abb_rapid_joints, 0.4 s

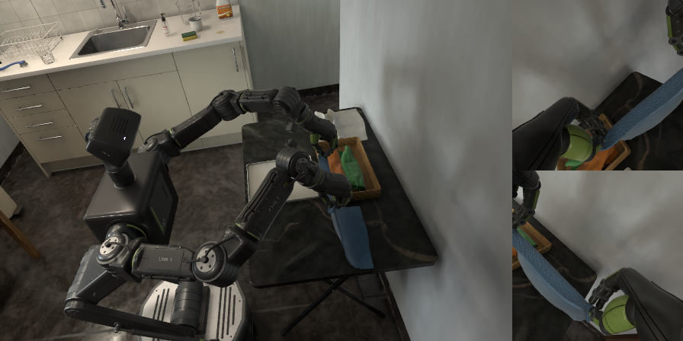R joints 103 22 -71 65 71 -85 31, 632 -112 276, 0 0 -100, 98 18 0, 2, tips 16 39 123, 23 56 125, 6 56 125, -10 43 56, -22 42 51. L joints 109 22 -84 65 78 -80 37, 634 107 275, 0 0 -100, -99 12 0, 0, tips 16 -44 122, 23 -51 124, 7 -55 125, -10 -43 56, -22 -42 51. Torso joints 253. Base. Camera 529 -786 1029, -10 74 -66, 99 0 -15
T_ROB_R: MoveAbsJ [103.2,22.0,-71.1,65.5,71.2,-85.1,31.4], vmax, fine, tool0;
T_ROB_R: g_MoveTo 1.5;
T_ROB_R: Set_thumb [15.7,39.3,122.8];
T_ROB_R: Set_index [23.4,55.7,124.6];
T_ROB_R: Set_middle [6.0,56.0,124.5];
T_ROB_R: Set_ring [-10.2,43.3,55.8];
T_ROB_R: Set_little [-21.8,41.9,50.9];
T_ROB_L: MoveAbsJ [109.5,21.6,-83.5,64.7,78.3,-80.4,37.1], vmax, fine, tool0;
T_ROB_L: g_MoveTo 0.0;
T_ROB_L: Set_thumb [16.2,-44.1,121.9];
T_ROB_L: Set_index [23.4,-51.3,123.6];
T_ROB_L: Set_middle [6.6,-54.7,124.8];
T_ROB_L: Set_ring [-10.1,-42.7,55.8];
T_ROB_L: Set_little [-21.9,-41.9,51.0];
Set_torso [252.8];
Set_base [0.0,0.0,0.0];

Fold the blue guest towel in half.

T_ROB_R: MoveAbsJ [108.1,21.0,-68.8,64.3,72.9,-90.9,31.5], vmax, fine, tool0;
T_ROB_R: g_MoveTo 0.0;
T_ROB_R: Set_thumb [16.8,50.3,118.7];
T_ROB_R: Set_index [22.3,49.8,122.5];
T_ROB_R: Set_middle [6.1,50.5,122.2];
T_ROB_R: Set_ring [-10.3,43.7,55.6];
T_ROB_R: Set_little [-21.4,41.9,50.9];
T_ROB_L: MoveAbsJ [114.2,20.8,-80.9,63.5,80.2,-86.3,36.7], vmax, fine, tool0;
T_ROB_L: Set_thumb [16.4,-52.5,118.7];
T_ROB_L: Set_index [22.5,-48.1,122.2];
T_ROB_L: Set_middle [6.0,-48.6,121.8];
T_ROB_L: Set_ring [-10.2,-43.0,55.5];
T_ROB_L: Set_little [-21.4,-41.5,51.1];
Set_base [0.0,0.2,0.0];
